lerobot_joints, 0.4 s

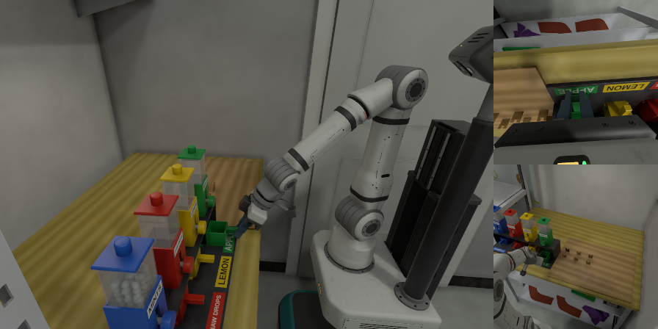R joints -21 -9 139 -26 24 42, 434 102 49, 49 0 -87, -1 100 0, 13. Torso joints 284. Base. Camera 376 688 549, 6 -90 -43, -100 -8 2
{"j1.pos": -21.1, "j2.pos": -8.5, "j3.pos": 139.1, "j4.pos": -26.2, "j5.pos": 23.7, "j6.pos": 42.2, "grip.pos": 12, "t1.pos": 283.5, "forward.pos": 0.0, "left.pos": 0.0, "turn_left.pos": 0.0}

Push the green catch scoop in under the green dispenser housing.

{"j1.pos": -18.4, "j2.pos": -2.4, "j3.pos": 133.2, "j4.pos": -23.8, "j5.pos": 22.5, "j6.pos": 37.6, "grip.pos": 8, "t1.pos": 283.5, "forward.pos": -0.2, "left.pos": 0.0, "turn_left.pos": 0.0}
